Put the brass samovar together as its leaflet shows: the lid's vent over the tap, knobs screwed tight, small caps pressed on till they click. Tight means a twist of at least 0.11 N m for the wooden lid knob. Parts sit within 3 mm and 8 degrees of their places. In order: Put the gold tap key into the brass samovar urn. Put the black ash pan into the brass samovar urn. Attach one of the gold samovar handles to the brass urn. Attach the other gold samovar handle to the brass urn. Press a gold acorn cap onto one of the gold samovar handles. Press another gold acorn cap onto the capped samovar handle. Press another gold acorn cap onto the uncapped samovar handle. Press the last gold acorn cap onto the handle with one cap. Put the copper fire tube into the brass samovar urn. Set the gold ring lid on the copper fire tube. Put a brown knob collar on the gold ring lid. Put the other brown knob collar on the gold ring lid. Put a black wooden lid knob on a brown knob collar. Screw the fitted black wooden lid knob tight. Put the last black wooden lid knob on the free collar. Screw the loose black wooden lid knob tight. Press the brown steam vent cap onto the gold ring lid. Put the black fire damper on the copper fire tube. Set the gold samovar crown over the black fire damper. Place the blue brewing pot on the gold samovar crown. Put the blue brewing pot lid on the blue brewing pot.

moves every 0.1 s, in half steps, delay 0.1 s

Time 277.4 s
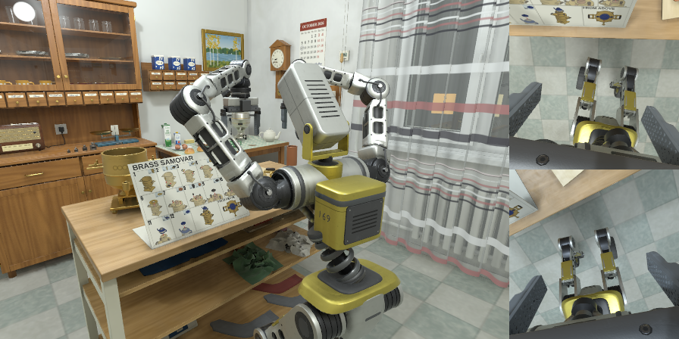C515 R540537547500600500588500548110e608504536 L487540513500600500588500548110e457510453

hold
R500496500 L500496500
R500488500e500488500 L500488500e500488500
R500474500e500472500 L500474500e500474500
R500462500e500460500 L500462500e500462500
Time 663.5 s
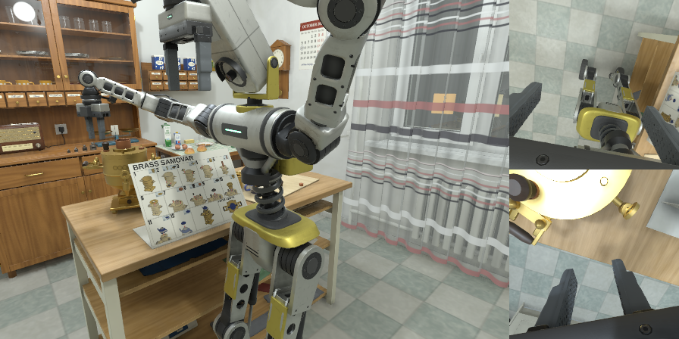C515 R350546533500600500599500484040e411520558 L470500393500600500438500579110e534468372

R522512420500418500500
R522512420500416500500
R522514420500416500500e490482487
R521514422498418499500
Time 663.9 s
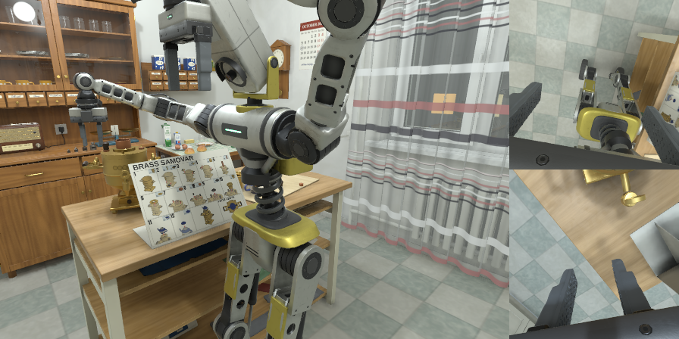C515 R354549518500600501593500537040e410519557 L470500393500600500438500579110e534468372

R521512422498418499500
R522514420501416498500
R520512424500420500500
R518510434498430499500
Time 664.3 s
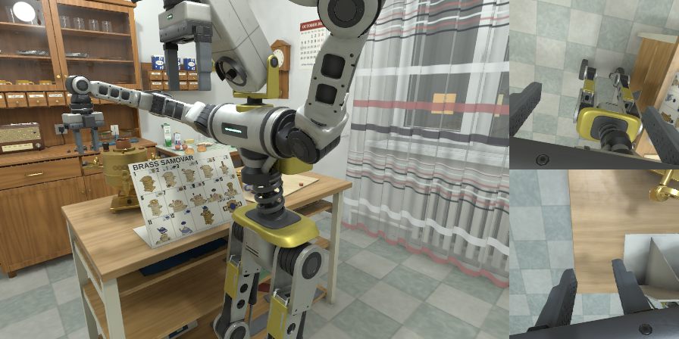C515 R358552501500600501554499584040e406515553 L470500393500600500438500579110e534467371

R516510448498444499500e491478481
R510506461500460500500e492484483
R506502476500476500500e494492489
R501502492500490500500
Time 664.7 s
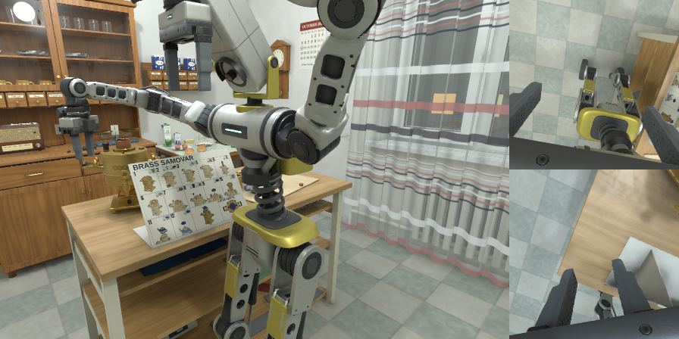C515 R361553491500600500520500598040e404511548 L470500393500600500438500579110e534468371

hold
R500500500
hold
B498500500
B495500500
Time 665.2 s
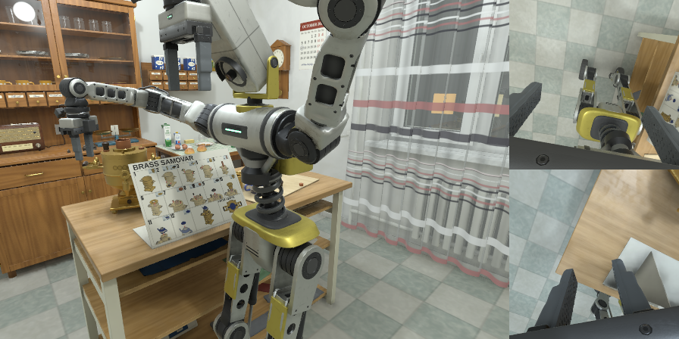C515 R361553490500600500518500598040e403511547 L470500393500600500438500579110e534468371

B490500500
B484500500
B479500500
B474500500
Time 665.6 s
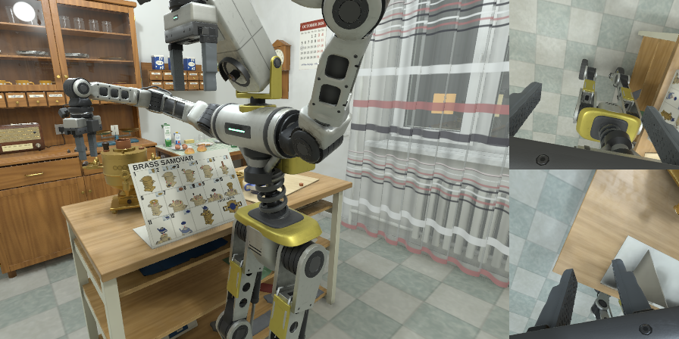C515 R364554492500600500518500598040e406511550 L472500395500600500438500579110e537468374

B469500500
B463500500
B458500500
B454500500
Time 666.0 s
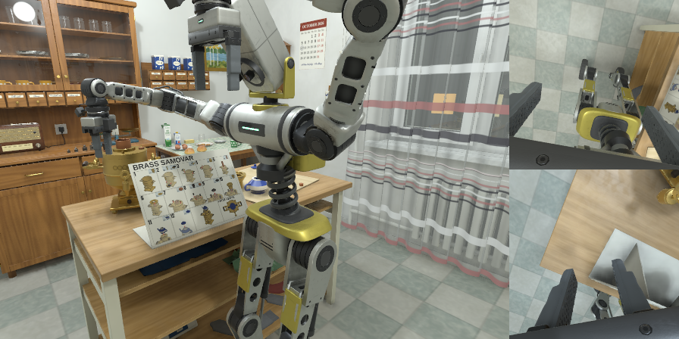C515 R374554500500600500518500598040e416511558 L482500403500600500438500579110e547468382

B451500500
B447500500
B442500500
B439500500
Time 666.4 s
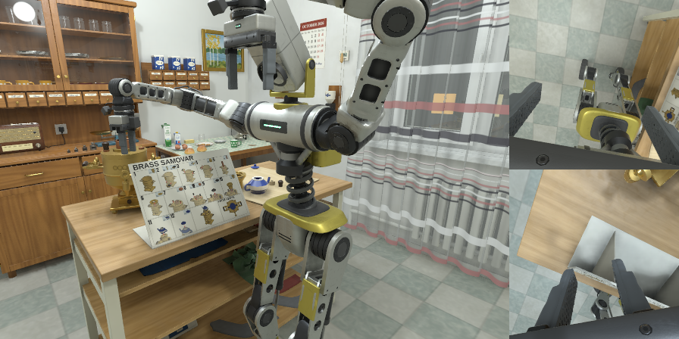C515 R391553513500600500518500598040e433511571 L499500416500600500438500579110e564468395

B436500501
B433500501
B430500500
B428500500
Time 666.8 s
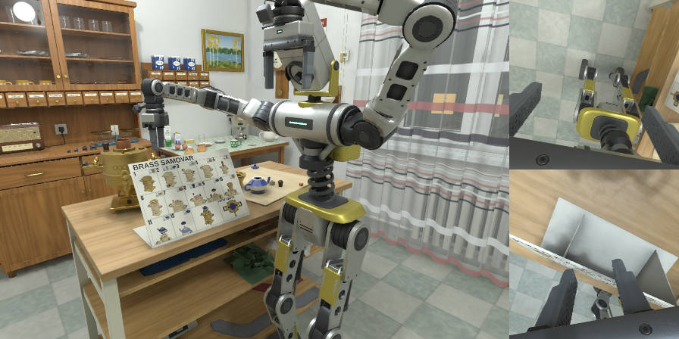C515 R412553530500600500518500598040e454511587 L520500432500600500438500579110e585468412

B427500500
B426500500
B425500500
B424500500
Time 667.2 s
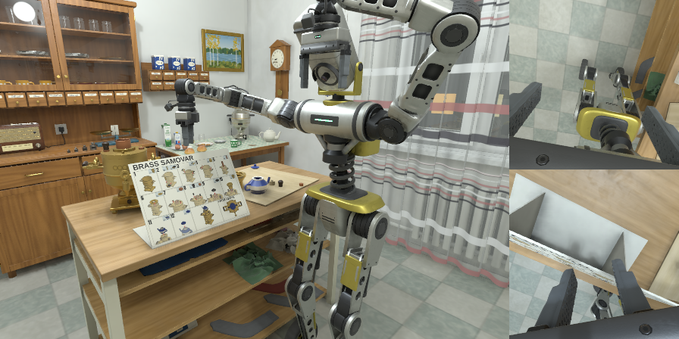C515 R439553552500600500518500598040e485511611 L548500454500600500438500579110e616468436

B423500500
B423500500
B424500500
B426500500
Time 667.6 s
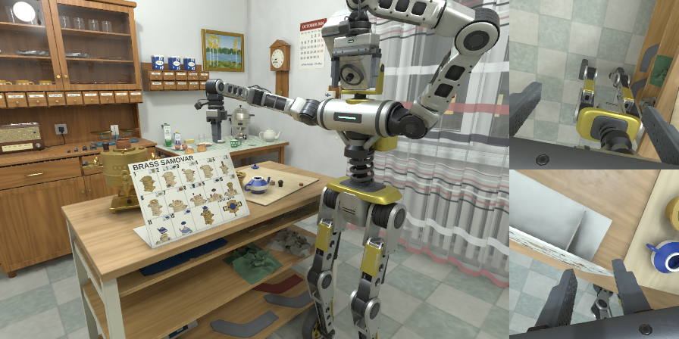C515 R462553569500600500518500598040e504511627 L571500472500600500438500579110e635468451

B427500501
B429500501
B431500500
B433500500
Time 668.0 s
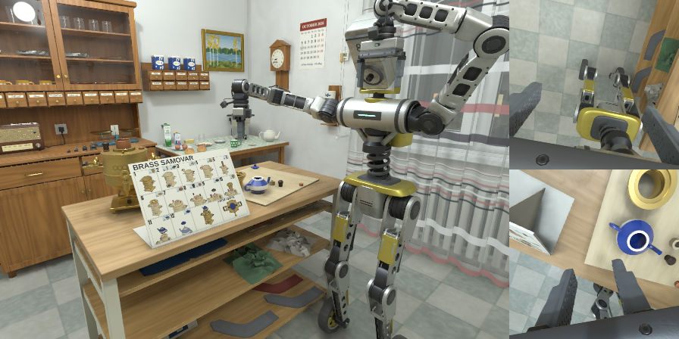C515 R489553591500600500518500598040e534511650 L598500494500600500438500579110e666468475

B436500500
B439500500
B443500500
B447500500
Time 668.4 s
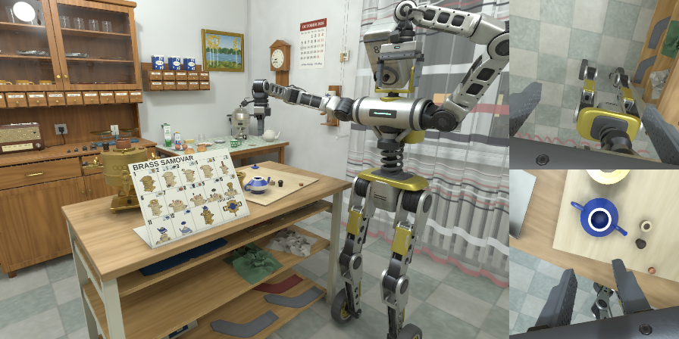C515 R508553606500600500518500598040e550511663 L617500509500600500438500579110e682468487

B451500500
B454500500
B459500500
B464500500
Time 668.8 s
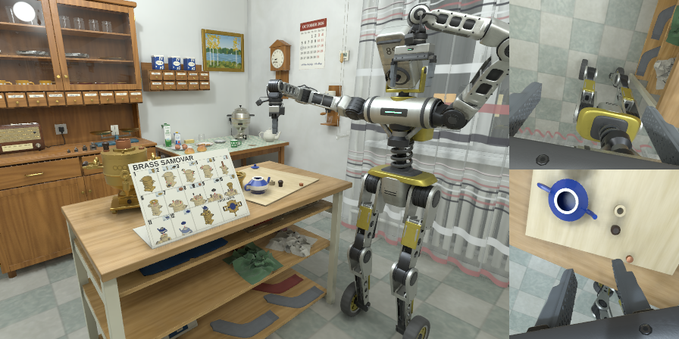C515 R525553619500600500518500598040e567511676 L634500522500600500438500579110e698468501

B469500500
B474500500
B479500500
B485500500
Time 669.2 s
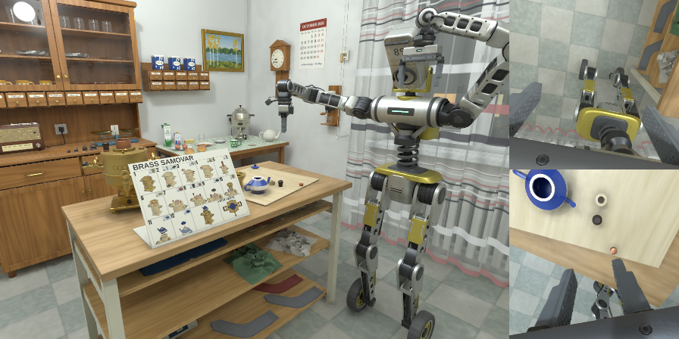C515 R536553628500600500518500598040e578511685 L644500530500600500438500579110e709468509

B490500500
hold
hold
hold
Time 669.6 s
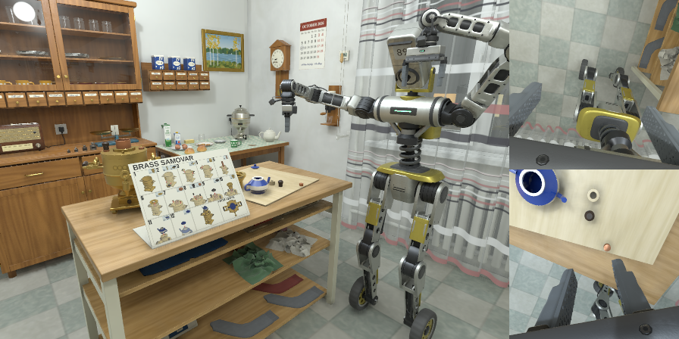C515 R540553631500600500518500598040e581511688 L648500533500600500438500579110e713468512

hold
hold
R497514501
R496532500
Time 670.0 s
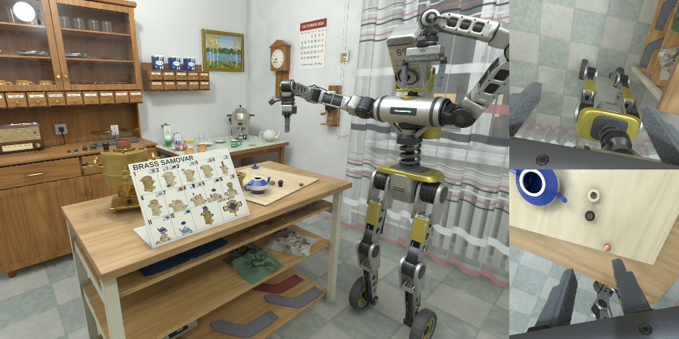C515 R539553630500600500518500598040e581511688 L648500533500600500438500579110e713468512

R494552499
R491566500
R489582500
R487592501
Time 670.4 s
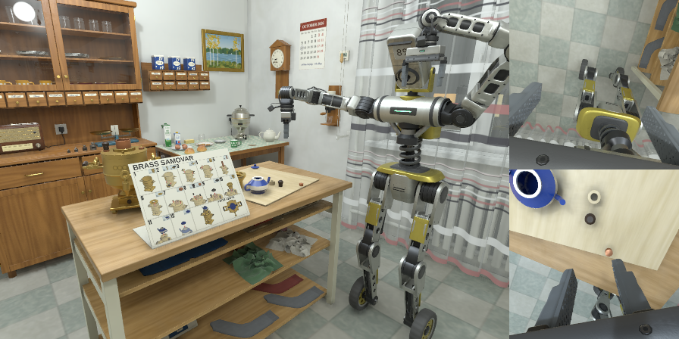C515 R538563630500600500518500598040e581514688 L648500533500600500438500579110e713468512

R485598500
R485598500
R487596501
R487592501
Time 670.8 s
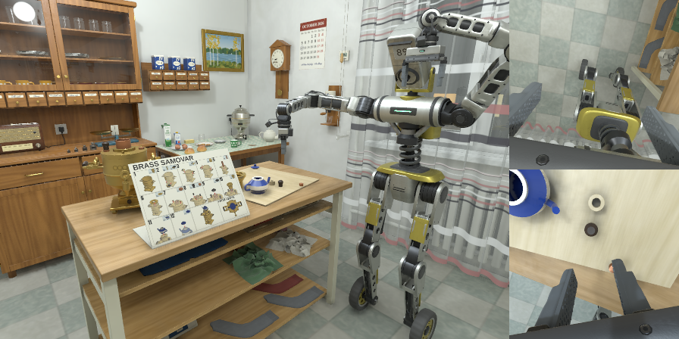C515 R535586630500600500518500598040e578519685 L648500533500600500438500579110e713468512

R489584500e487526484
R492572499
R494552499
R496534500
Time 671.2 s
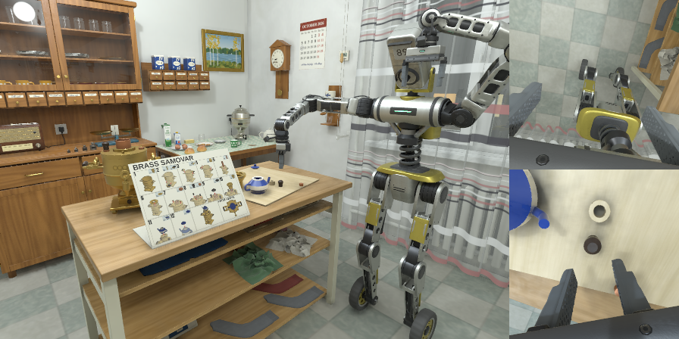C515 R533603630500600500517500598040e576523682 L648500533500600500438500579110e713468512

R500518500
hold
hold
hold
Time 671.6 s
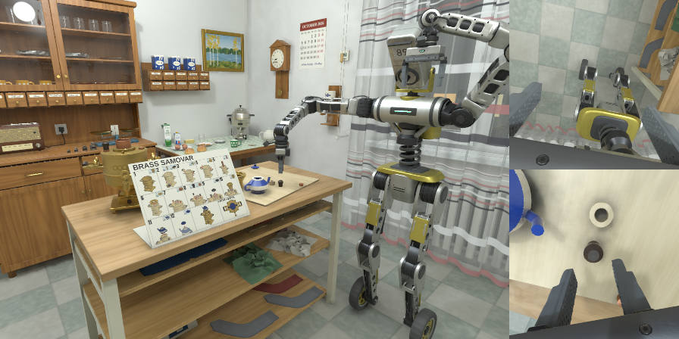C515 R532607630500600500517500598040e575524681 L648500533500600500438500579110e713468512

hold
hold
R498500499
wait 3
R500512500
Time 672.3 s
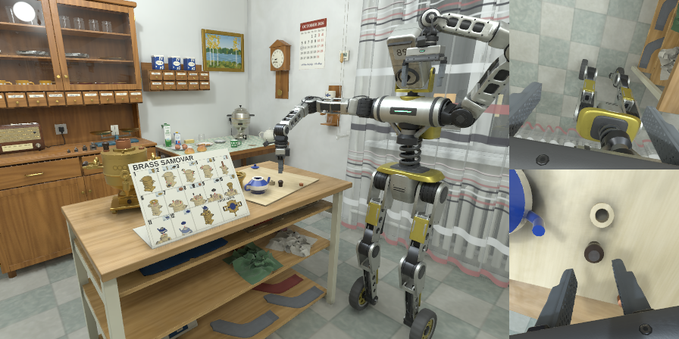C515 R532606630500600500518500598040e575524681 L648500533500600500438500579110e713468512

R500526500500498500500
R500540500
R500546500
R500548500
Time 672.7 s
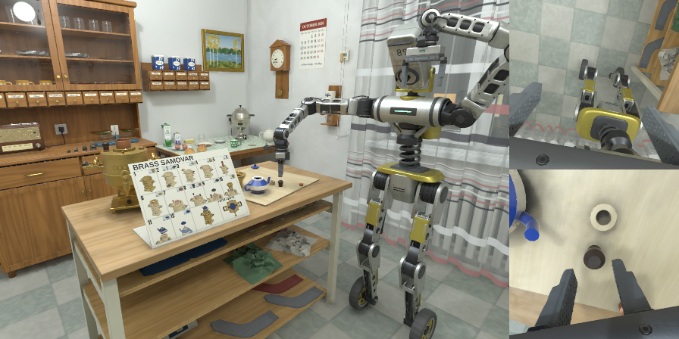C515 R532613630500600500517500599040e574525680 L648500533500600500438500579110e713468512

R500546500
R500538500
R500526500
R500514500
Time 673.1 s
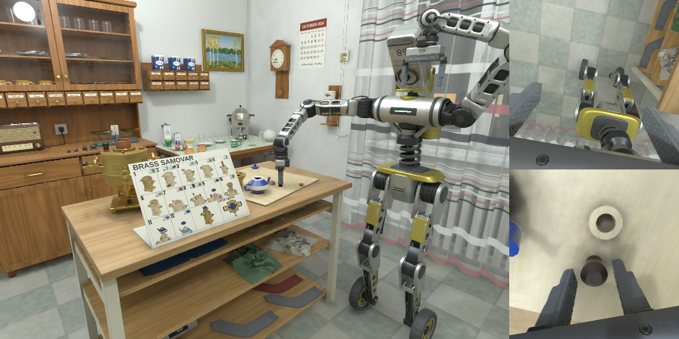C515 R532622630500600500517500599040e573529676 L648500533500600500438500579110e713468512

R500506500
hold
hold
R500500500500500500460
hold
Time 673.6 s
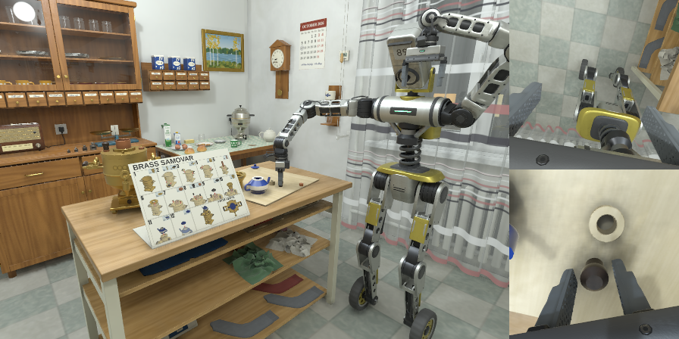C515 R532623630500600500517500599040e573529676 L648500533500600500438500579110e713468512

hold
hold
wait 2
R500484500
R500464500e505482513
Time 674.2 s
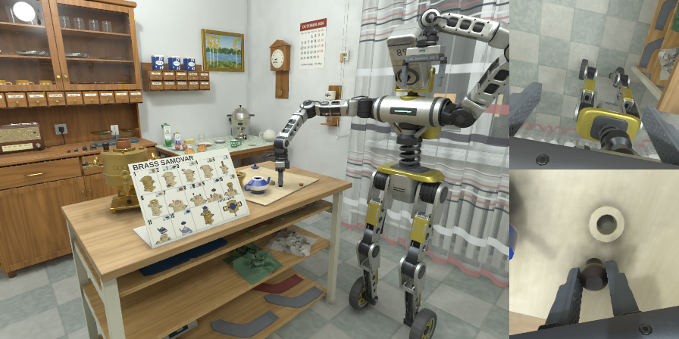C515 R532623630500600500517500599027e573529676 L648500533500600500438500579110e713468512

R498440504e508476523
R497426512500496500500e516474529
R493422525500470500500
R490424539501440498500
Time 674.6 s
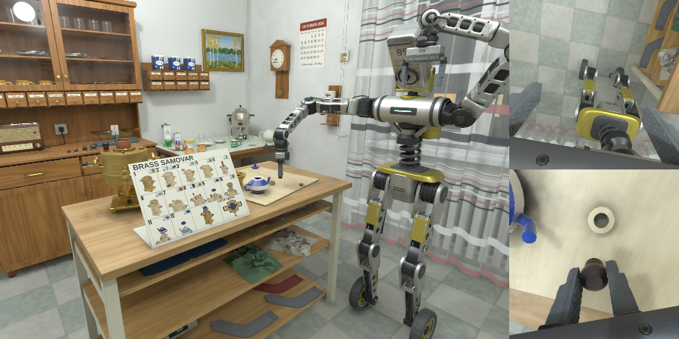C515 R531607633499600500508500600027e576524682 L648500533500600500438500579110e713468512

R486430553501424498500
R483436560500418500500
R480438561500416500500
R480438561502416501500
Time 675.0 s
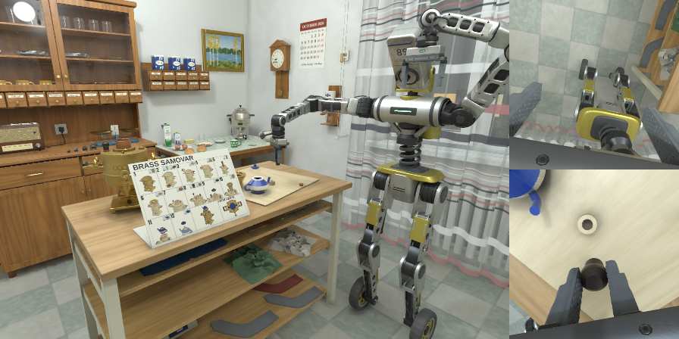C515 R528593645500600499452500588027e582523691 L648500533500600500438500579110e713468512

R475438557502416501500
R472438555500414500500
R471438553500414500500
R471438553502416501500
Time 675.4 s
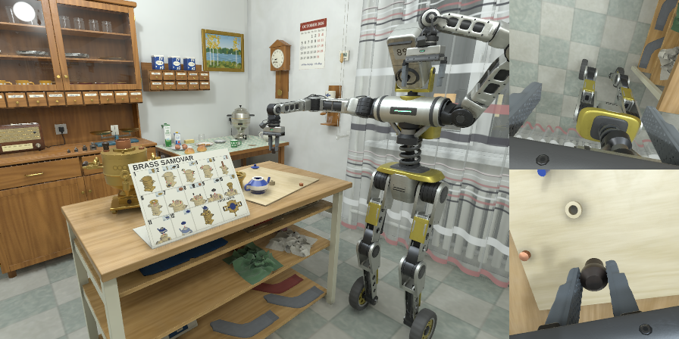C515 R523581655500600499414500550027e584523694 L648500533500600500438500579110e713468512

R474436554502416501500
R479436558502414501500
R484438563500414500500e504484500
R487438566500416500500
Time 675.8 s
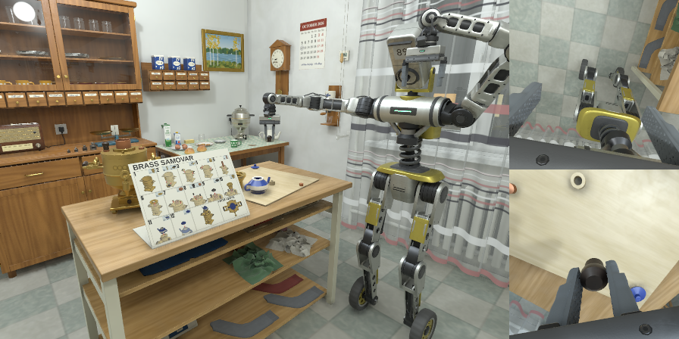C515 R518566669500600500401500484027e585521695 L648500533500600500438500579110e713468512

R489436570502416501500
R495440572502416501500
R496446566502422501500
R494452554502434501500
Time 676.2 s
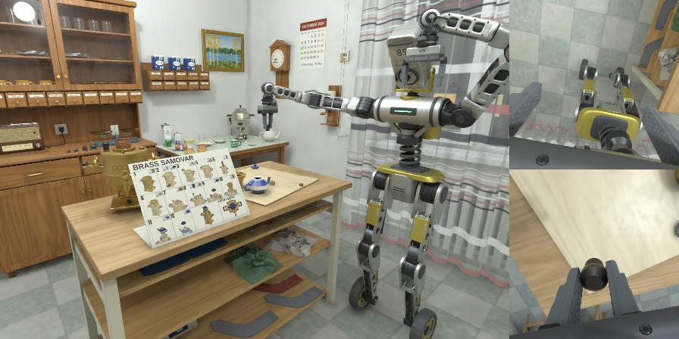C515 R517555682500600500423500436027e585519695 L648500533500600500438500579110e713468512

R494464539502450501500
R493476525500466500500
R496488514500482500500
R498496504
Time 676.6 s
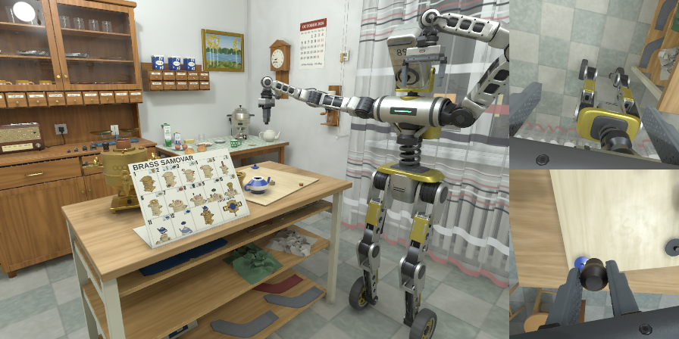C515 R516548690500600500447500415027e584516693 L648500533500600500438500579110e713468512

hold
hold
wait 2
B504500500
B509500500
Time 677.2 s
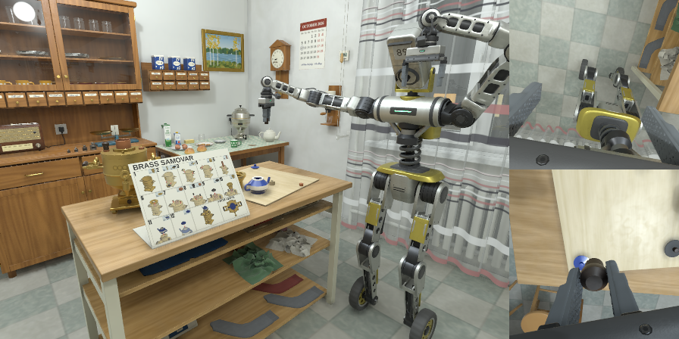C515 R515547690500600500448500414027e583516692 L648499533500600500438500579110e712468512

B516500500
B523500500
B530500500
B535500500
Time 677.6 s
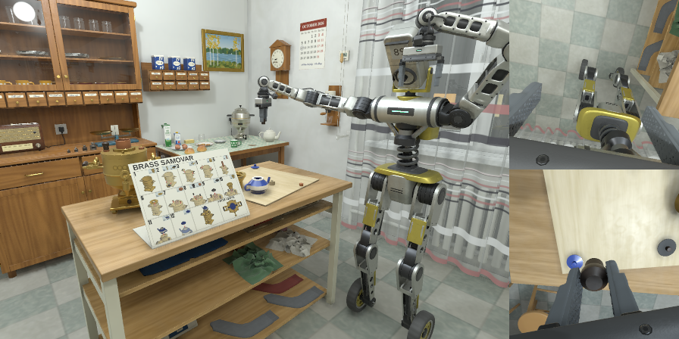C515 R510548685500600500448500414027e579516689 L642499529500600500438500579110e708468508

B541500500
B547500500
B552500500
B556500500
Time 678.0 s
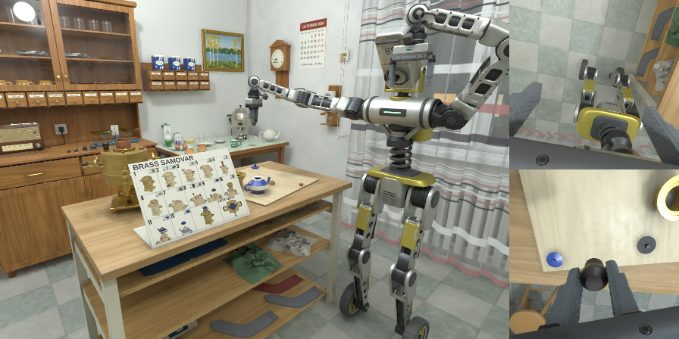C515 R495547674500600500448500414027e566516678 L628499517500600500438500579110e695468498

B560500500
B564500500
B568500499
B570500499
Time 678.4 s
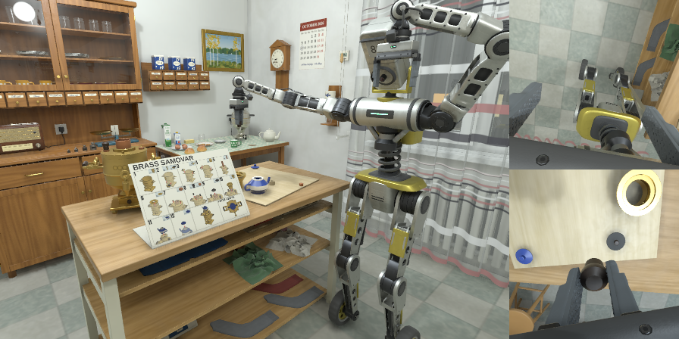C515 R475548658500600500448500414027e546516662 L607499501500600500438500579110e675468482

B572500500
B574500500
B575500500
B574500500
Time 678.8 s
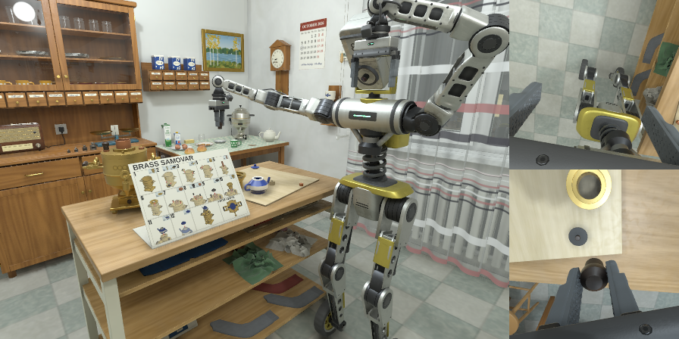C515 R447548636500600500448500415027e516516639 L579500479500600500438500579110e644468458

B574500500
B573500500
B572500500
B569500500
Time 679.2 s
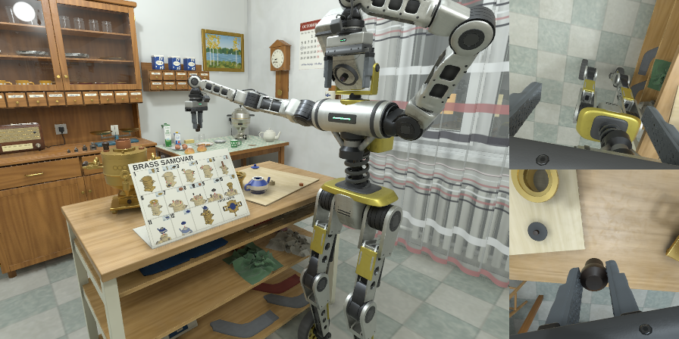C515 R426548619500600500448500415027e497516624 L558500462500600500438500579110e626468444

B567500500
B563500500
B559500499
B555500499
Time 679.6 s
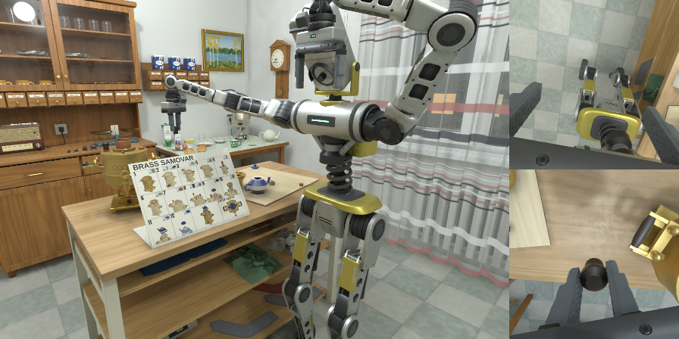C515 R404548602500600500448500415027e474516606 L536500445500600500438500579110e603468426

B551500500
B545500500
B539500500
B533500500
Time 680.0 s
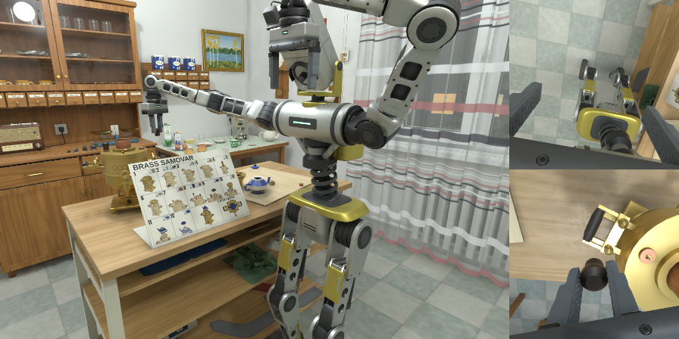C515 R387548589500600500448500415027e457516593 L519500432500600500438500579110e586468412

B528500500
B521500500
B514500500
B507500500
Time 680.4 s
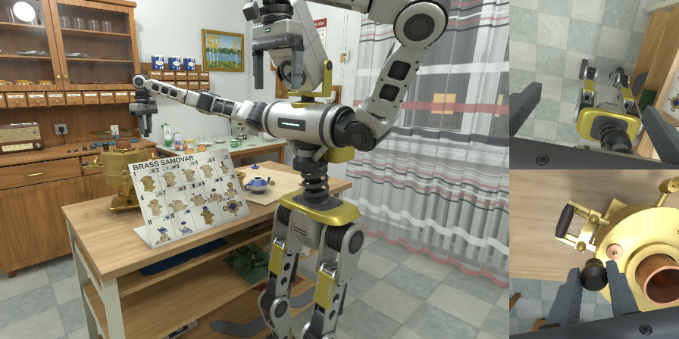C515 R379548582500600500448500415027e448516585 L511500425500600500438500579110e576468405

hold
hold
hold
hold
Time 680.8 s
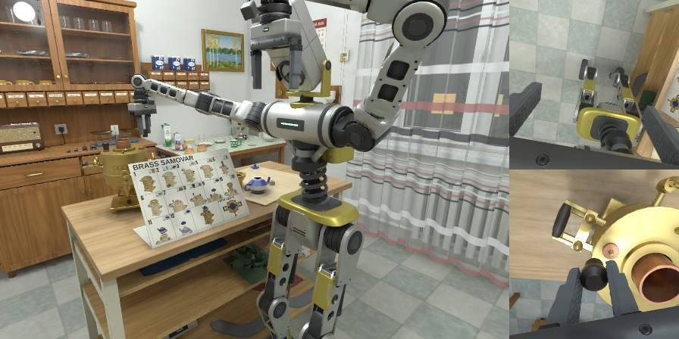C515 R378548582500600500448500415027e446516584 L510500425500600500438500579110e575468404

hold
R494506493
R489514486
R483520479
R479524478
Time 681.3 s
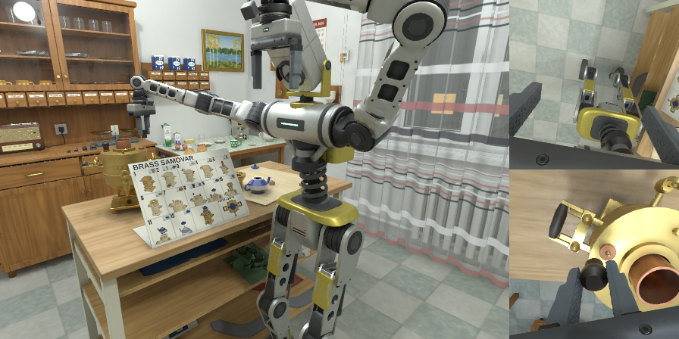C515 R377549580500600500448500415027e446516583 L510500425500600500438500579110e575468404

R485524485
R492520492
R499512497
hold
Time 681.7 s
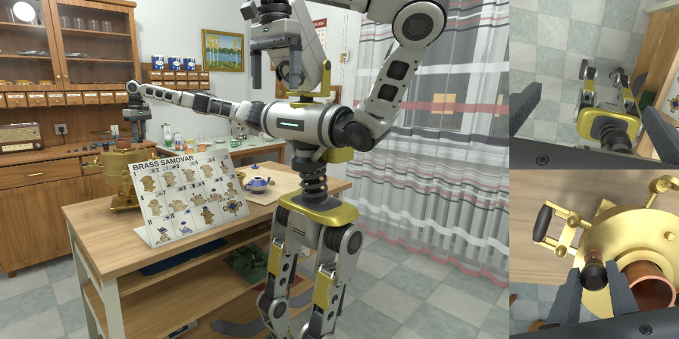C515 R374554577500600500448500415027e444516581 L510500425500600500438500579110e575468403

hold
hold
R501500503
R501502503
R502506501
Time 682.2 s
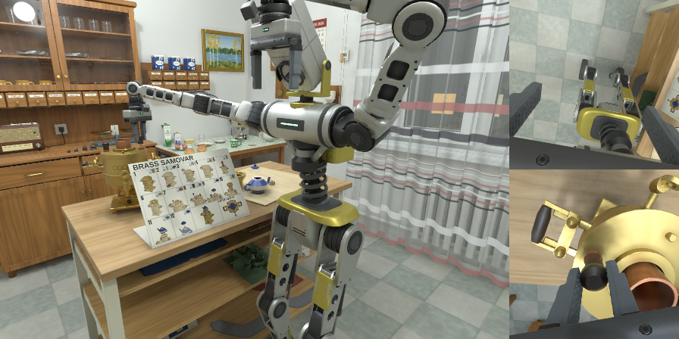C515 R374554577500600500448500415027e444516581 L510500425500600500438500579110e575468403

R500508500
R500508500
R500508500
hold
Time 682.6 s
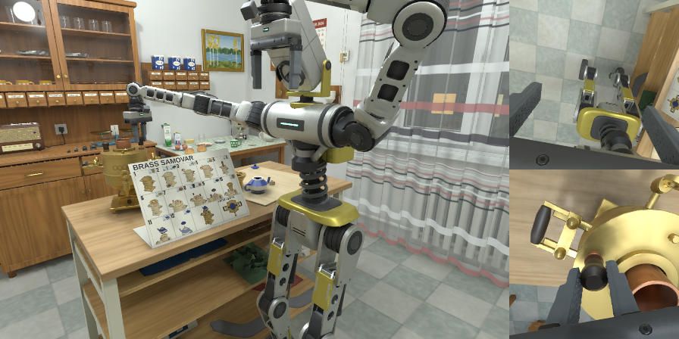C515 R374556577500600500448500415027e444517582 L510500425500600500438500579110e575468403

hold
hold
R500506500
R500510500500508500500
R500508500500544500500
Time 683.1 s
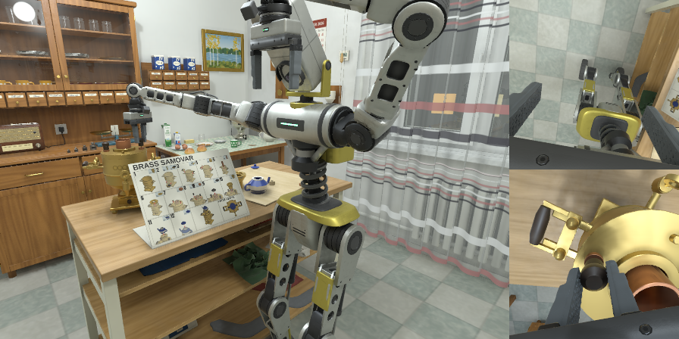C515 R374557577500600500448500415027e445517582 L510500425500600500438500579110e575468403

R500502500500584500500
R500502500500604500500
R500502500500608500500
R500502500498608499500
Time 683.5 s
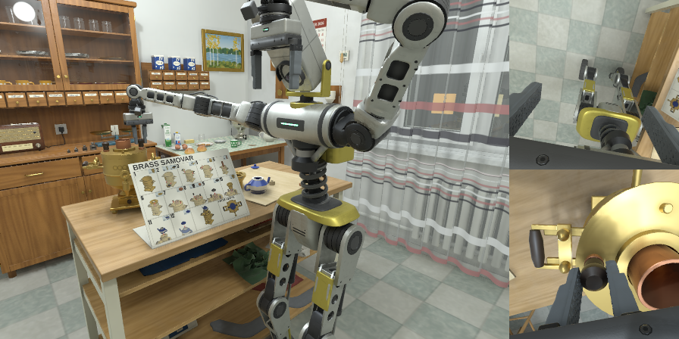C515 R374558577500600500413500450027e445518582 L510500425500600500438500579110e575468403

R500502500498608499500e500494500
R500502500500608500500
R500502500500610500500
R500502500500610500500
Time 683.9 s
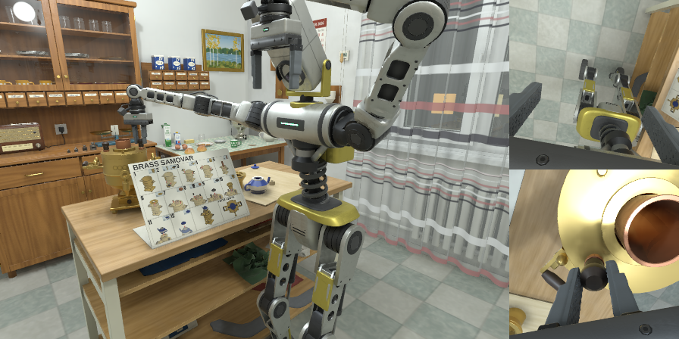C515 R374558577500600500404500526027e445518582 L510500425500600500438500579110e575468403

R500502500500608500500
R500502500498608499500
R500502500498608499500
R500502500500608500500
